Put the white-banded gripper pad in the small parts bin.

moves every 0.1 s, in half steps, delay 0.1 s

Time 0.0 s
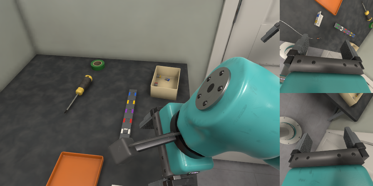C542 R604583388441581497450466580094 L506584299458587525486466593094

hold
L494504514497502503500
L487512535494504506500
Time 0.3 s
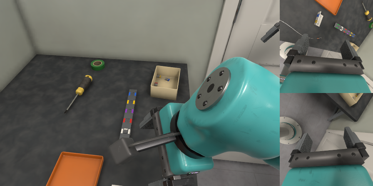C542 R604583388441581497450466580094 L506584299458587525486466593094

L482522556489506508500
L477528572483508514490
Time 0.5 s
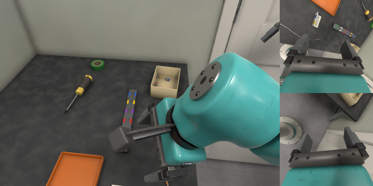C542 R604583388441581497450466580094 L504585304456587523488469594094

L476534582483510519500
L476538582481510524489
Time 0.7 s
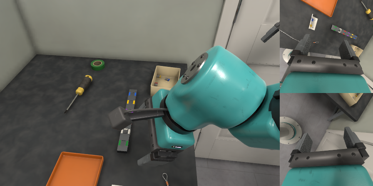C542 R604583388441581497450466580094 L501589312452586519493475597084

L476542582480510525500
L477544580481510526489
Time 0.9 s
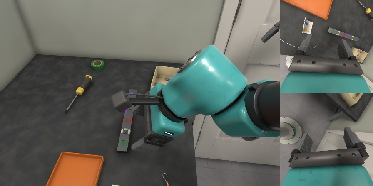C542 R604583388441581497450466580094 L499593321445582515499482598074

L477550577484510529500
L477556574487508529488
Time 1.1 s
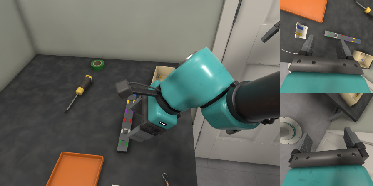C542 R604583388441581497450466580094 L496598330438577511504489599064

L476562567490508527500
L476564562492506524489
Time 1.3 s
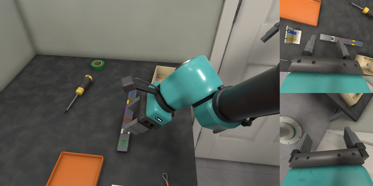C542 R604583388441581497450466580094 L493604338430571509508495600054

L478562552495504518500
L481558541497504514500
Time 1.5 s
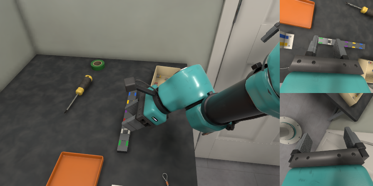C542 R604583388441581497450466580094 L491611344425565509510498599045

L482548528498502510500
L487538521
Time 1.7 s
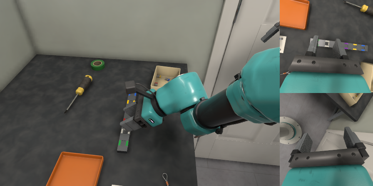C542 R604583388441581497450466580094 L489617348422562509511500599045

L493524513500500500500
hold
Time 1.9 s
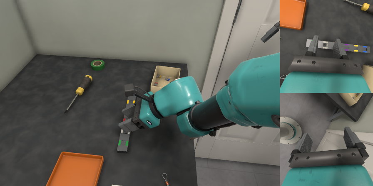C542 R604583388441581497450466580094 L487621350421561509511500599045

hold
L497502500500500500486
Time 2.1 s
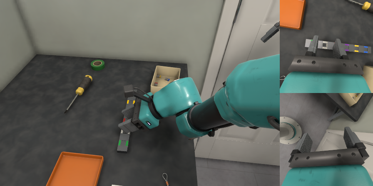C542 R604583388441581497450466580094 L487621350421561509511500599045

L491514503500498500500
L487526504
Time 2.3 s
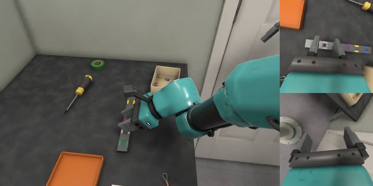C542 R604583388441581497450466580094 L487622350421561509511500599035

L489532503500498500500
L493530501500498500500
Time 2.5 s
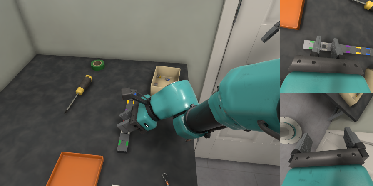C542 R604583388441581497450466580094 L485625351421561508510500599031

L496524501
L499516501
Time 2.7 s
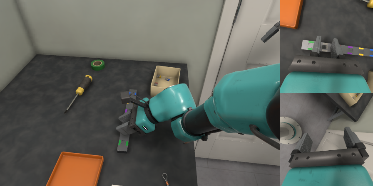C542 R604583388441581497450466580094 L485628351421561507509500600031

L500506500
hold
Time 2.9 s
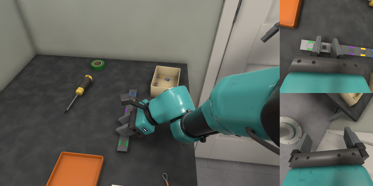C542 R604583388441581497450466580094 L485630351421561507509500600031

L500500500500500500484
hold
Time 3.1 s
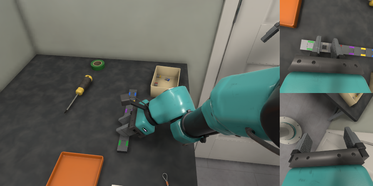C542 R604583388441581497450466580094 L485630351421561507509500600031

hold
hold
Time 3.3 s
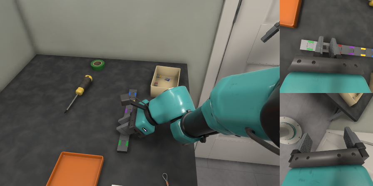C542 R604583388441581497450466580094 L485630351421561507509500600018

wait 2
L500490500
L501476501499498499500
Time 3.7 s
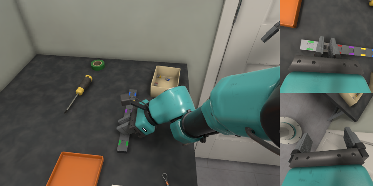C542 R604583388441581497450466580094 L485630351421561507509500600017

L505458509492492497500
L511450520485486493500
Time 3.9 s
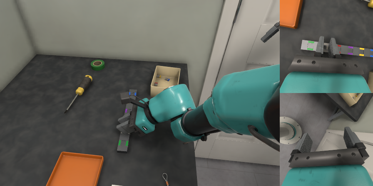C542 R604583388441581497450466580094 L485627351422562507509501600017

L526450542481484485500
L538460557481484480500
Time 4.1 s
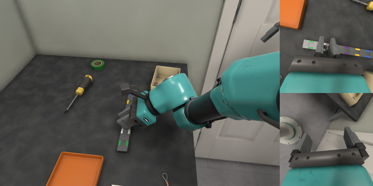C542 R604583388441581497450466580094 L486622353423564499504506600017

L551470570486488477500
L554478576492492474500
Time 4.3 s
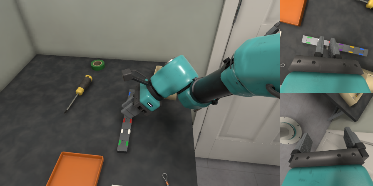C542 R604583388441581497450466580094 L490617359428569490499513599017

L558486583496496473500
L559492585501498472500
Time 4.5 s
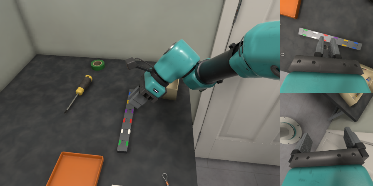C542 R604583388441581497450466580094 L495615367436575486497516599017

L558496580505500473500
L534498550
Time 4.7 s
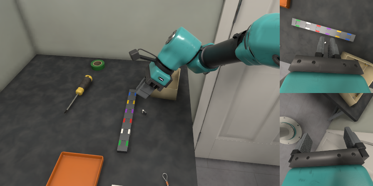C542 R604583388441581497450466580094 L502614376444582486498516599015

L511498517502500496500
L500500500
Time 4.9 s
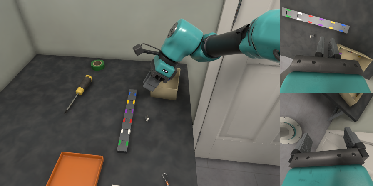C542 R604583388441581497450466580094 L506614383449585487499515599015

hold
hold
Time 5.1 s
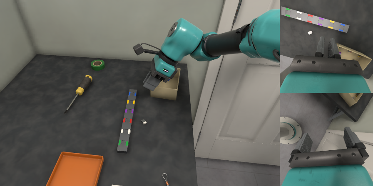C542 R604583388441581497450466580094 L506614383450586487499515599015

L496498487500492503506
L493496473500482508512
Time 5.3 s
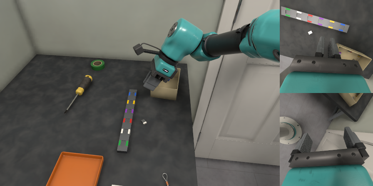C542 R604583388441581497450466580094 L506614383450585487499515599015

L494498465503474514500
L495502463502470517506
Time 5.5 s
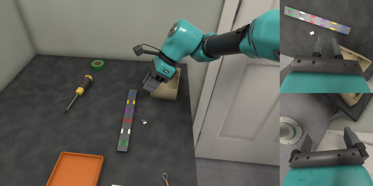C542 R604583388441581497450466580094 L505613380448584484493514599027

L495506463502470520500
L497510465502470520505
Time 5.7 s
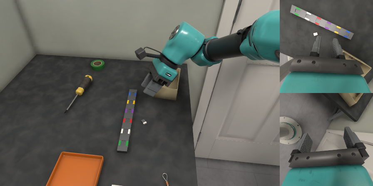C542 R604583388441581497450466580094 L505613376445581479481512597033

L496516465504470521500
L495522466504472521506
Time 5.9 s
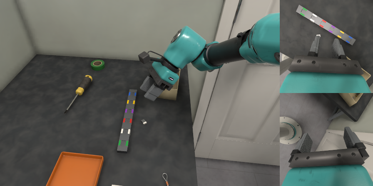C542 R604583388441581497450466580094 L505614372442577473469509595038

L492532466504476521500
L489538469502480517500
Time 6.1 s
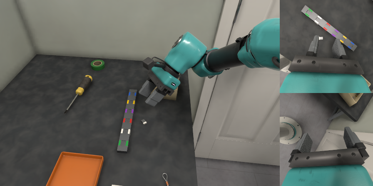C542 R604583388441581497450466580094 L504617368439572468458505591044

L489538474501486510500
L490536481498492504500
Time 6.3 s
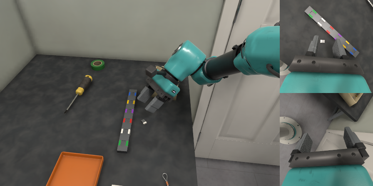C542 R604583388441581497450466580094 L503620365436568464451500587044

L495520489499496501500
hold
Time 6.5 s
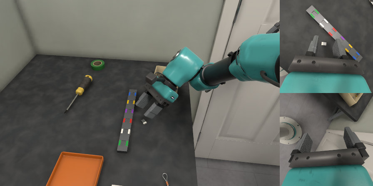C542 R604583388441581497450466580094 L502624363436567462448500586044

hold
hold
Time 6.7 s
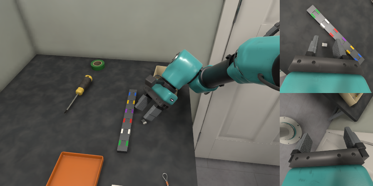C542 R604583388441581497450466580094 L502625362436567461448500585044

L494514497500500500486
L489526494
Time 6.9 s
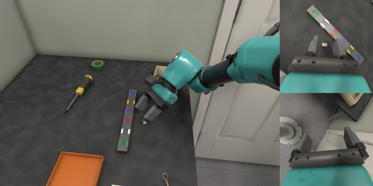C542 R604583388441581497450466580094 L502625362436567461448500585043

L490530493
L496524496500502500500
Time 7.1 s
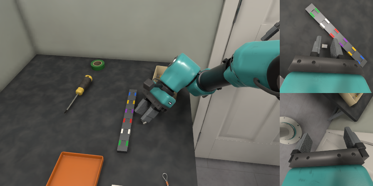C542 R604583388441581497450466580094 L500629361436567461448500585030

L499520499
L499514501
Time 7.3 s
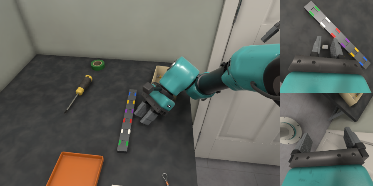C542 R604583388441581497450466580094 L500631361436567462448500586030

hold
L500502500
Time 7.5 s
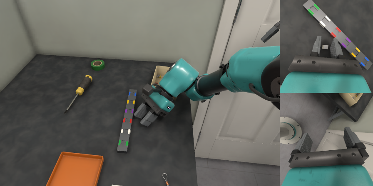C542 R604583388441581497450466580094 L500633361436567462448500586030

L500500500500500500484
L500500500
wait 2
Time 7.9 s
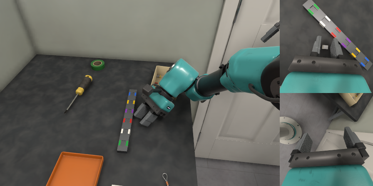C542 R604583388441581497450466580094 L500633361436567462448500586030

hold
hold
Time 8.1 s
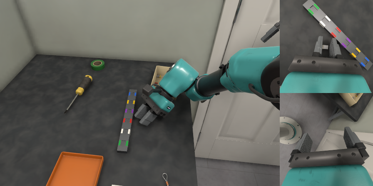C542 R604583388441581497450466580094 L500633361436567462448500586018

hold
hold
L500488500
